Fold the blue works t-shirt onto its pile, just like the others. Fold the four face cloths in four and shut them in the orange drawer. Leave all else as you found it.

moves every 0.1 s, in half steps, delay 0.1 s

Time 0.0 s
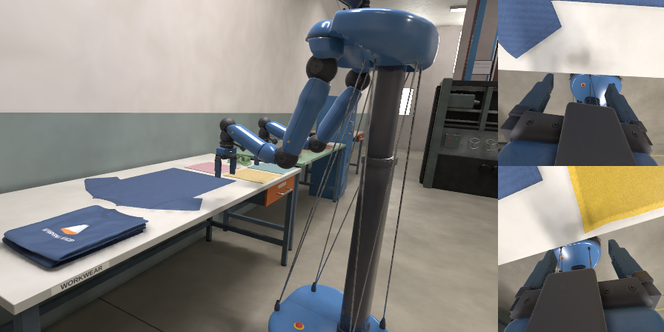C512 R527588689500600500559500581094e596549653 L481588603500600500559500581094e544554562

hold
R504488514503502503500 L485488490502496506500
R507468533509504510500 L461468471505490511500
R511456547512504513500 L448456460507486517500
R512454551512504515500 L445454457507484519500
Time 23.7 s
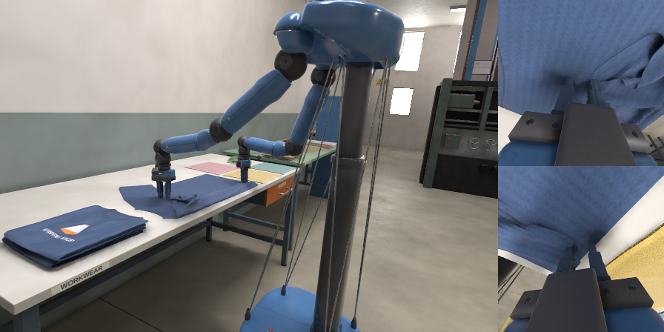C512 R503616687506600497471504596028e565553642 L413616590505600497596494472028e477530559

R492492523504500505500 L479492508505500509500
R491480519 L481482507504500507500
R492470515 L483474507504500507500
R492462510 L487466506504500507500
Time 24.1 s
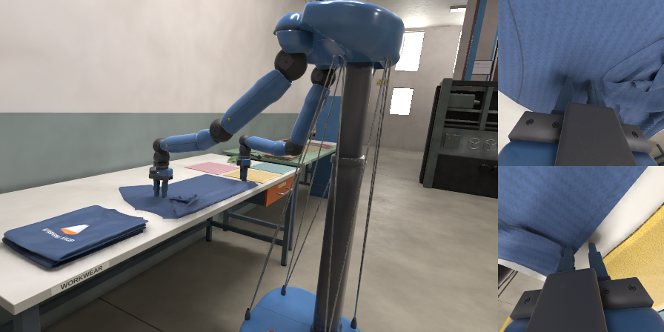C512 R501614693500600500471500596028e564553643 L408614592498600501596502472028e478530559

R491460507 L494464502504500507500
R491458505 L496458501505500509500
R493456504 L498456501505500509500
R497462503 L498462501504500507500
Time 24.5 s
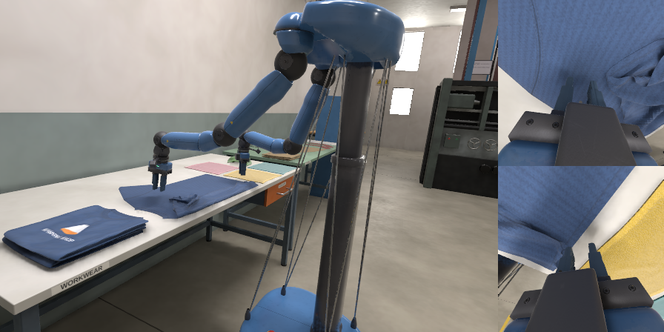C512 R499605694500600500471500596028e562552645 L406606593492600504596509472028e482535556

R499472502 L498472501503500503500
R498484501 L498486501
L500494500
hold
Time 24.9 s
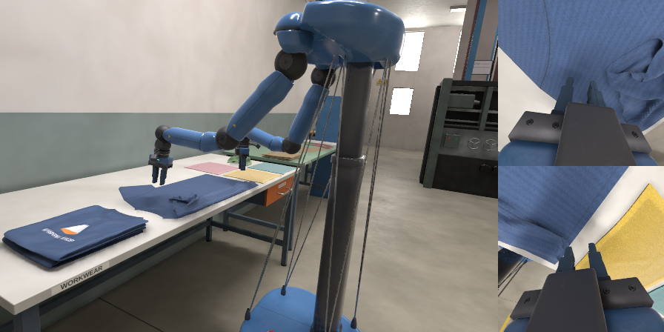C512 R499599695500600500471500596028e561552646 L405599593488599506595513472028e484537555

hold
L508500498501498502511
L518500497501496502523
L533500493500492500500
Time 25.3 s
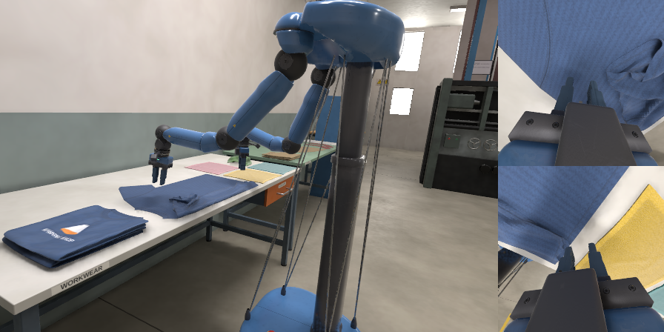C512 R499599695500600500471500596028e561552646 L406599593488599506595513473028e485538555

L547498489501490498534
L560500486501486498500
L568502483501482498500
L570502483501482496500
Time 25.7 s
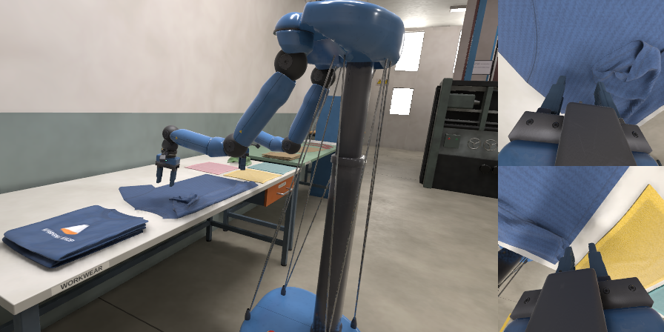C512 R499599695500600500471500596028e561552646 L416599591488599506597513480061e494545551

L570502483501482496500
L570502485501482496500
L569502485498482494500
L567502486498482494500
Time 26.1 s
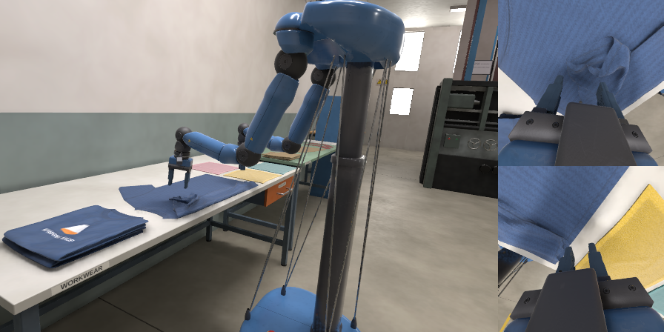C512 R499599695500600500471500596028e561552646 L431599587490599506599511494062e507551546

L566504484500480494500
L570508483500480494500
L572514484498478492500
L574522484495476491500
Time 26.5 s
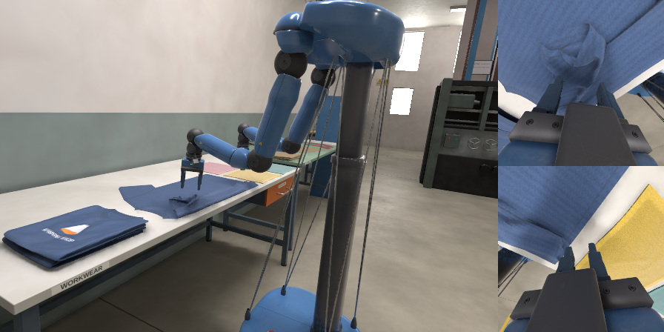C512 R499599695500600500471500596028e561552646 L446600583493600504599507509062e518555541

L570530485495476491500
L557534489498482492500
L540536493498488494500
L517538502499494496500
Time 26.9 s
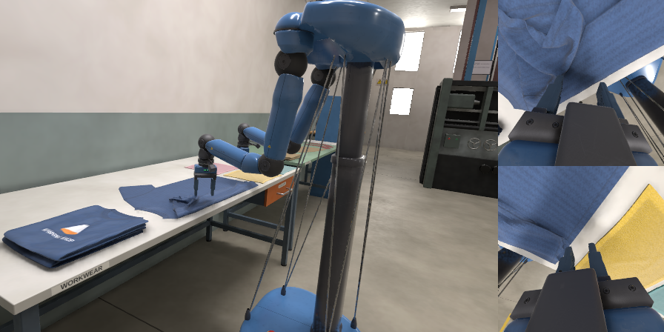C512 R499599695500600500471500596028e561552646 L461607580499600500597501526062e528557536

L500540506499498498500
L488530509
L482518511
L477508515
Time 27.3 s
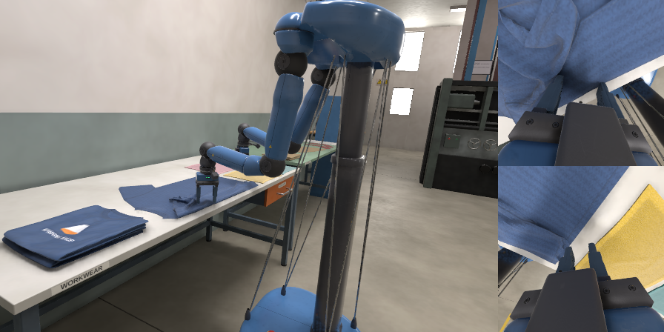C512 R499599695500600500471500596028e561552646 L462615581500600500596500529062e528557536

L470502519
L465500522
L457500524
L453500525
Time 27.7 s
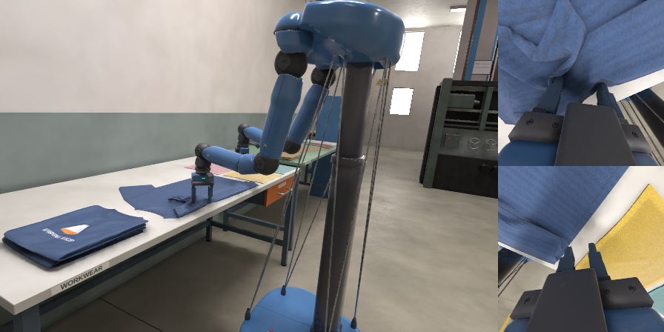C512 R499599695500600500471500596028e561552646 L456616585500600500596500528062e522556540

L450498528
L446498531
L446500531
L448500529
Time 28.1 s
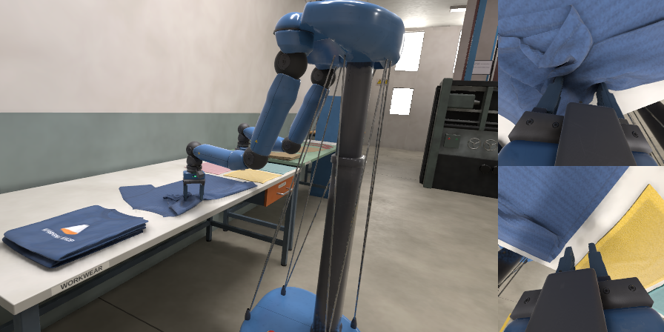C512 R499599695500600500471500596028e561552646 L445616591500600500596500528062e511553547

L448498529
L450498528
L453498525
L458500522
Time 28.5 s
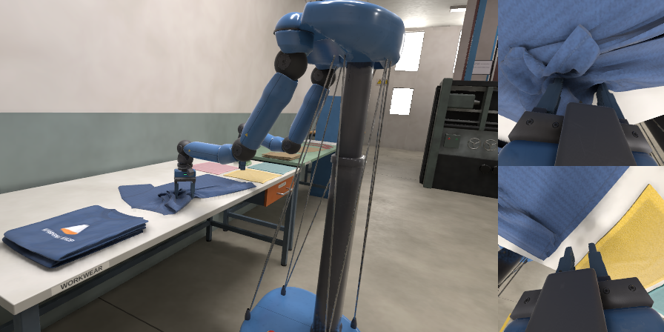C512 R499599695500600500471500596028e561552646 L433616598501600500596500528062e500546555

L462498521
L465488518501502502500
L468478513501506504500
L471464508504508507500
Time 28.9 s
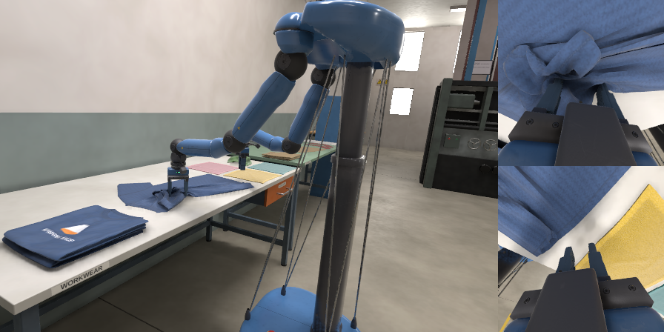C512 R499599695500600500471500596028e561552646 L425615602500600500596500528062e491540560

L472454505505510509500
L478454502504512507500
L482458501502510506500
L485470500502508506500
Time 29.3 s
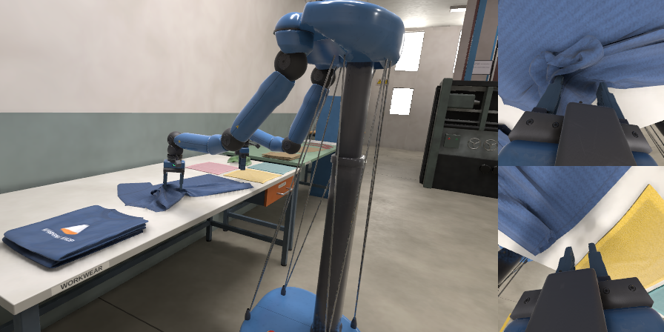C512 R499599695500600500471500596028e561552646 L419606604495600503598504520062e489539560

L492482500
hold
hold
L500498500
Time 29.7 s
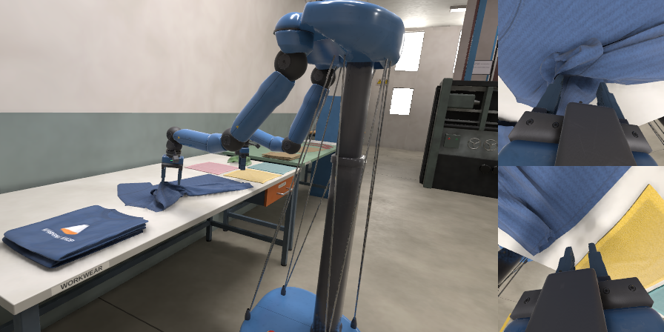C512 R499599695500600500471500596028e561552646 L417602604493600504598507517062e489539560

hold
hold
L500500500
hold
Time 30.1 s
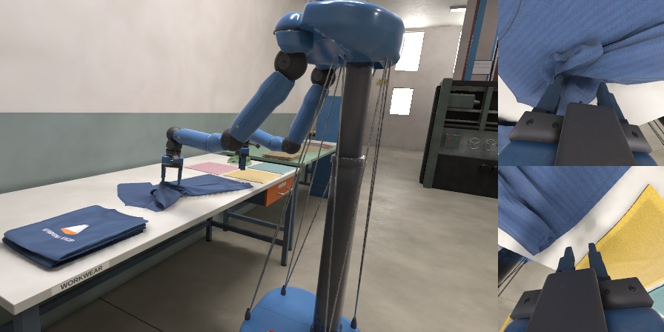C512 R499599695500600500471500596028e561552646 L417602604493600504598507517062e489539560

hold
hold
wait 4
R500502494500500500509 L496500499502494501510
R501506487500498500517 L489502499505486503500
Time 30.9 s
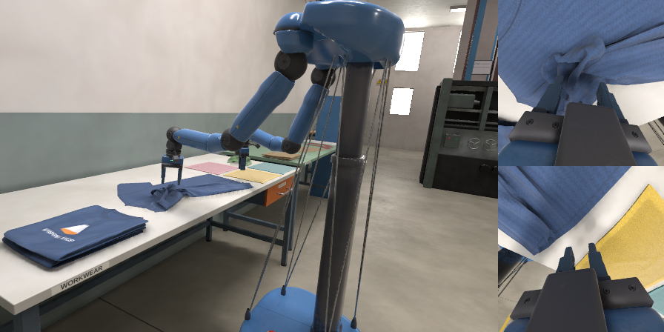C512 R499599695500600500471500596028e561552646 L417602604493600504598507517062e489539560

R500510479 L481504497509476504500
R499512473500496500500 L476504496512468505500
R500512469 L474504497512464507500
R500512471500496500500 L474504495512464507500
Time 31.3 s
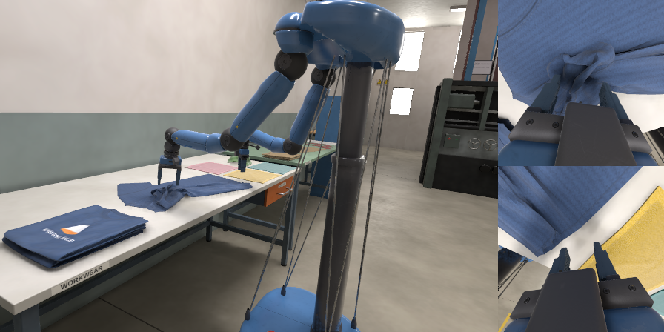C512 R498601691500600500470500595045e562552644 L413603603489599508594508534072e489539558

R498514471 L476504494512466507500
R500514471498496501500 L476504494512466505500
R500514471498496501500 L474504495512464505500
R498514471500496500500 L472504495512464507500
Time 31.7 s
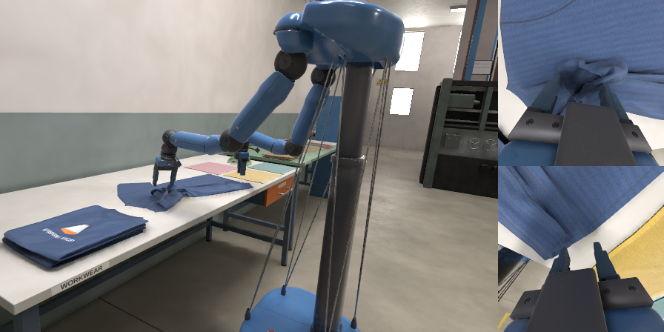C512 R498604684500600500467500594045e565554641 L407604602482597513581507559072e488539557

R500514469500496500500 L474504495512466507500
R500512471500496500500 L476504494510468508500
R500510477 L481502497508474506500
R500506484501498502500 L487502497507480502500
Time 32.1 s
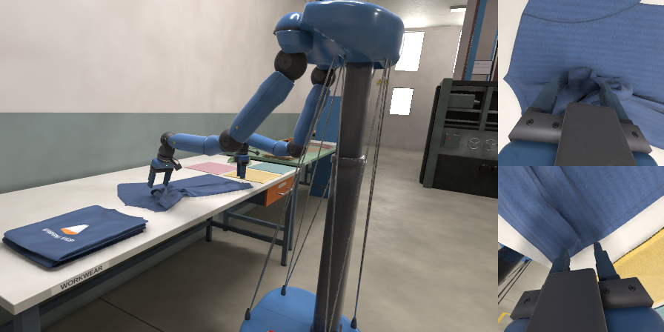C512 R498607678501600500464500593045e567555638 L401605601473595516562505578072e488540556

hold
L498500501501498502500
R500500500
L500498500500500500500
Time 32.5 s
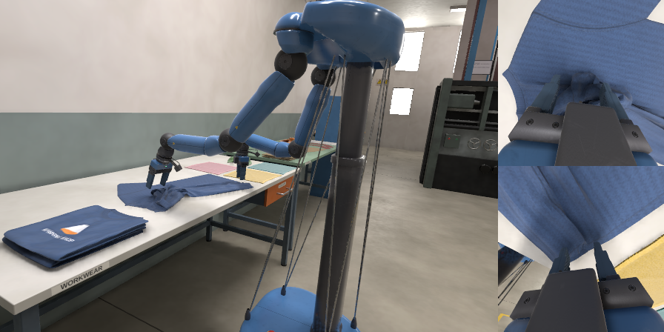C512 R498608676500600500463500593045e568555637 L400605601470594516555503584072e488539556

hold
hold
hold
hold
R502506501498500499500 L494510508502496499500
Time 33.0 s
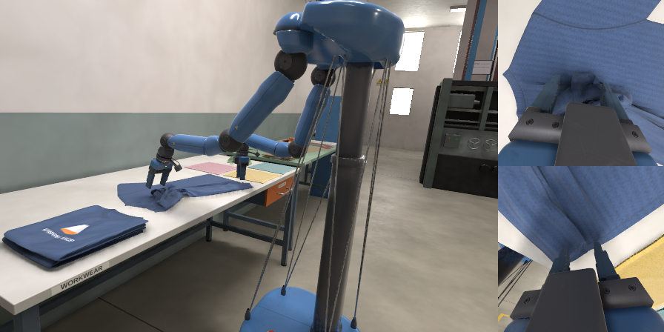C512 R498608676500600500463500593045e568555637 L399605601470594516555503584072e488539556

R502514501 L488520516502494499500
R501518502498500499500 L490522515502496499500
R501520502498500499500 L496522507
R501518502496500499500 L501522502
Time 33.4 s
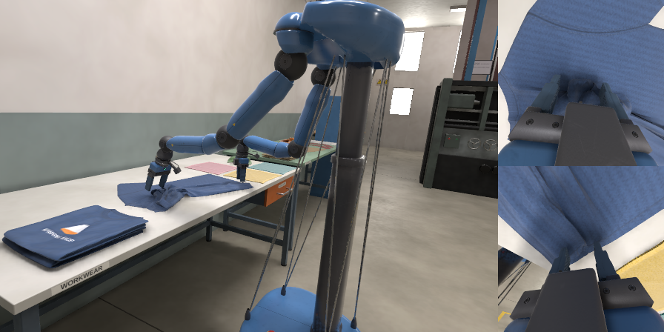C512 R498611676501600498463502593045e567555637 L397609604470594516552502585072e484536558

R502516501 L502520499
R502516501498500499500 L500520500
R502516501498500499500 L498520501
L500512500
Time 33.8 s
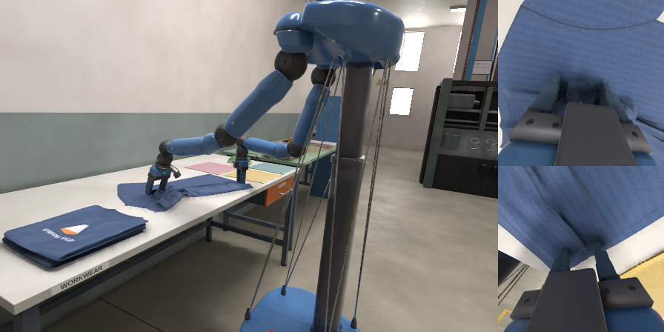C512 R499615676502600496463505593045e566555638 L398614604470594516552502585072e483535559

R500502500500500500493 L500504500500500500488
R501500498
R502500493500500500490 L502502499498500501476
R502500491
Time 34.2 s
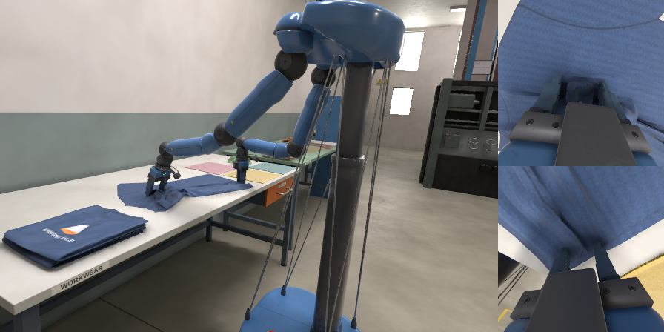C512 R499616676502600495463505593044e566554638 L397615604470594517552501585061e482534559

R502500491500500500490 L500502500500500500490
R504500493500500500490 L499502498500498500490
R504500493500500500490 L499500498500498500490
R504500491 L499502498500500500490
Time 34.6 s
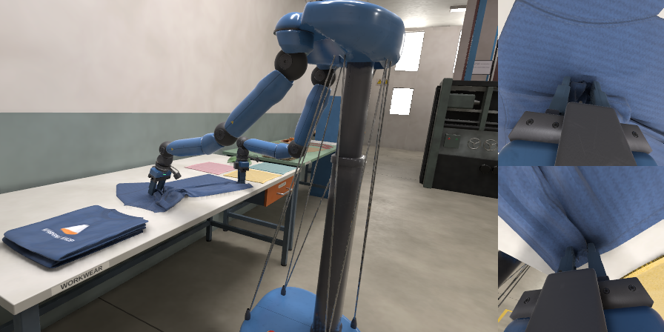C512 R500616674502600495464505593018e567555637 L398615604470594516552502586034e482534559

R504500491500500500492 L499502498500500500490
R502500491 L499500498498500501490
R502500493500500500495 L499502498498500501490
R503500495 L500502500500500500491
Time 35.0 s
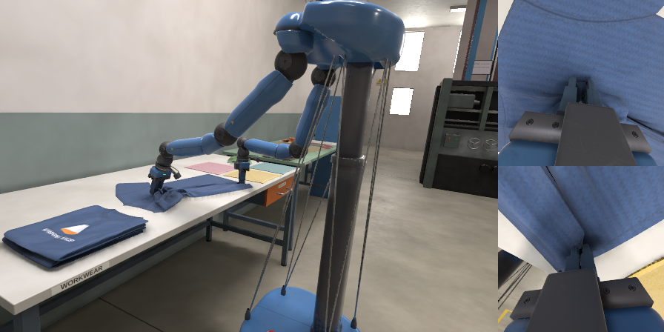C512 R500616672502600495463505593004e569555636 L398615604470594516552502586014e482534559

R503500495 L500500500500500500493
L499500498500500500495
hold
hold
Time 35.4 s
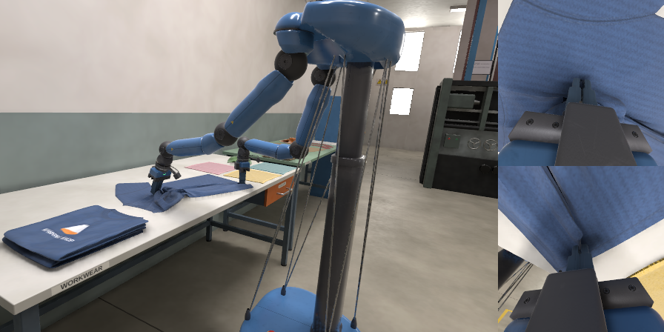C512 R500616672502600495463505593003e569556636 L398615604470594516552502586007e482534559

R500498500
R502494499 L502492499
R504488499 L505482496
R504486499 L505478496
R505486496 L505476496
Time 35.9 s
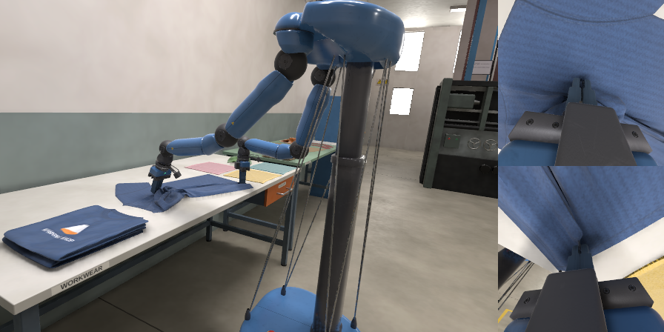C512 R501615672502600495463505593003e570556635 L398613604470594516552502586007e484536558

R505486496 L508476498
R503486497 L508476498
R504486499 L505476496
R504486499 L505480496
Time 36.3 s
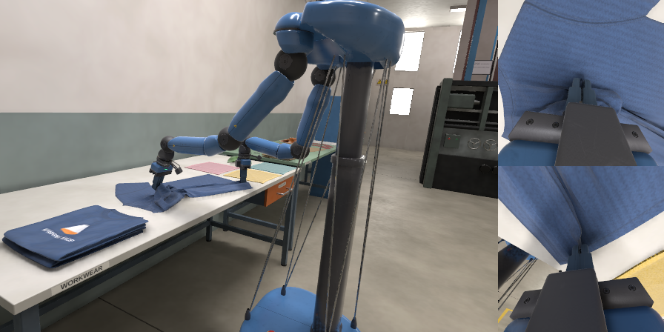C512 R502612671502600495463505593003e571556635 L399608603470594516552502586007e487538557

L504488499
hold
hold
hold
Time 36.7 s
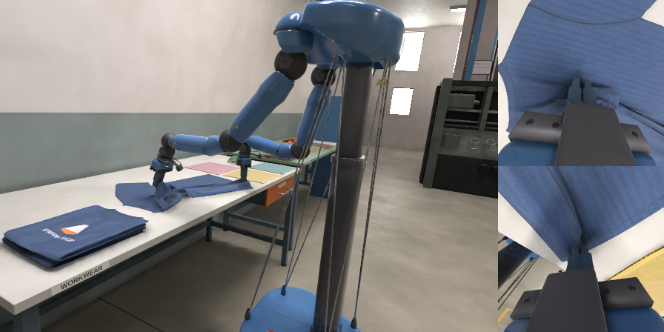C512 R502610671502600495463505593003e571556635 L400605603470594516552502586007e488539556

hold
hold
hold
hold
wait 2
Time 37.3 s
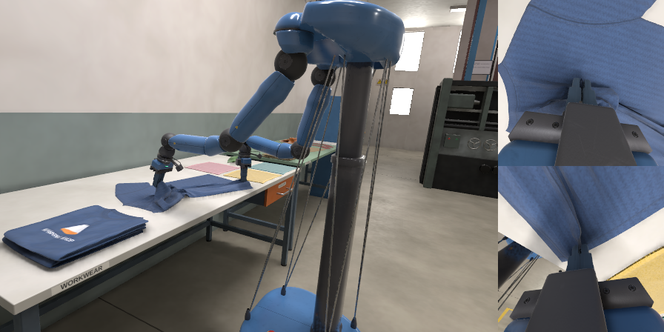C512 R502610671502600495463505593003e571556635 L400605603470594516552502586007e488539556

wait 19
R502496499500498500500 L505494496
R504494499500496500500 L511488493
R506492498500492500500 L518478489
R508490500501490502500 L526468482
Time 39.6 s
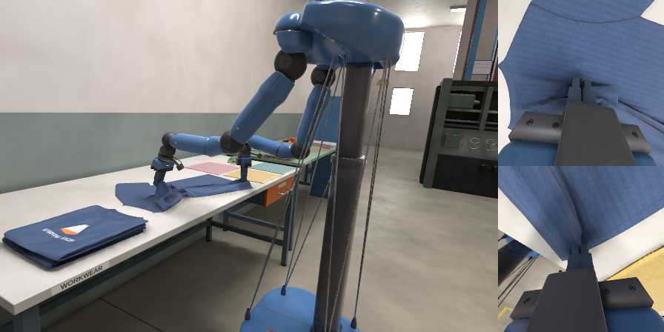C512 R502609671502600495461505592003e571556635 L402603602470594516552502586007e489540555

R512488499501486504500 L537460477
R514486498503482503500 L546456473
R516484498502482501500 L550454470
R516486498502482501500 L551456467
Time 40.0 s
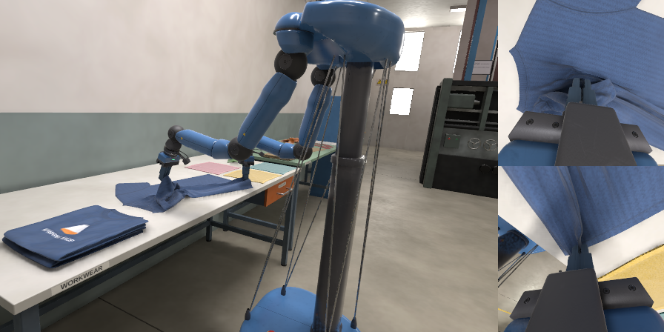C512 R505607671500600497451503587003e574557633 L410594596470594516552502586007e497546551

R516488500502480501500 L553462467
R516488500501480502500 L555468466
R518490497500480500500 L555474466
R517492495502480499500 L557480466
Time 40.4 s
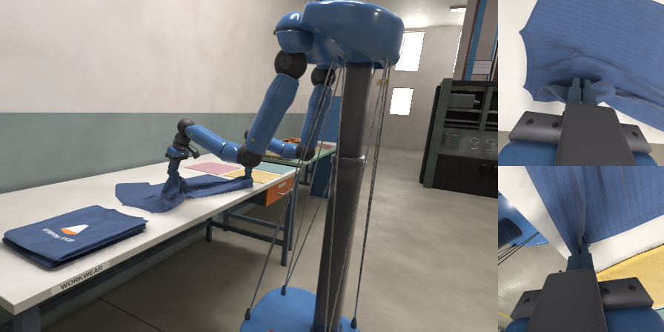C512 R509604670499600498439501579003e577557632 L422586589470594516552502586007e507552545

R518492497502482499500 L558484463
R520492497502482499500 L558488463
R520494497500480500500 L560490463
R520496497500480500500 L562490462
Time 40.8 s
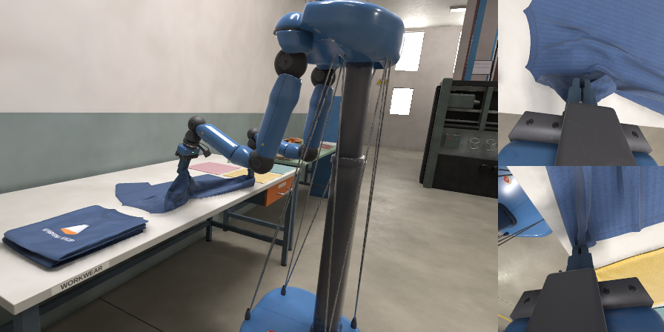C512 R513602669500600499428501569003e580557630 L435583581470594516552502586007e518555540

R520496497502482499500 L563492464
R522496496502482499500 L564494462
R521496494500480500500 L566494461
R521496494500482500500 L564494462
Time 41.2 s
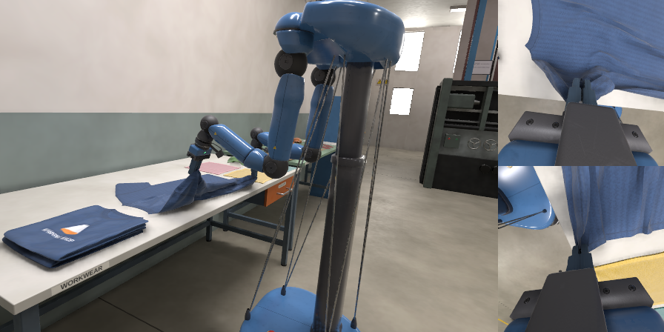C512 R517602669500600499419500558003e584558628 L449581573470594516552502586007e531558533

R519498495502484499500 L557498466
R514498496502488499500 L546498473
R510500497500492500500 L531500483
R506500498500494500500 L518500489
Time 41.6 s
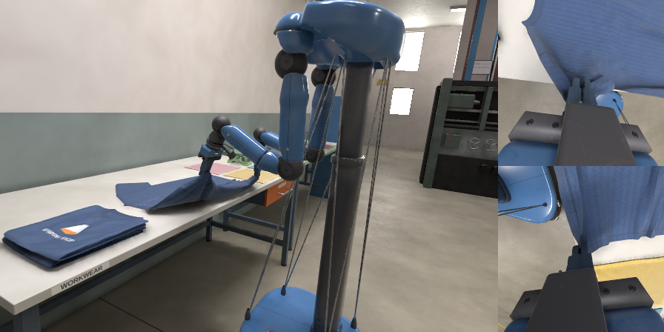C512 R521601667500600500413500549003e587558626 L460580566470594516552502586007e544557527

hold
hold
L500500500
hold
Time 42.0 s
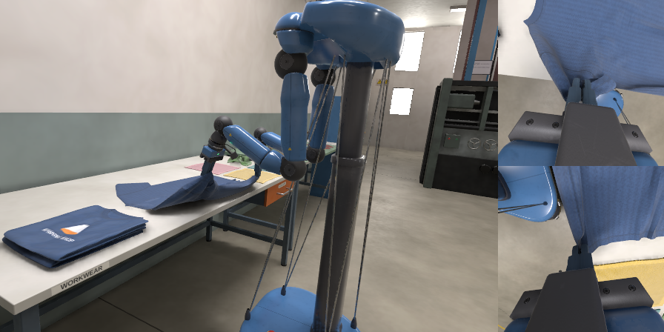C512 R521601667500600500412500547003e588558625 L461580565470594516552502586007e546557526

L502500499
hold
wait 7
R506500498500496500500 L507502496
R512502497500490500500 L516506491499500498500
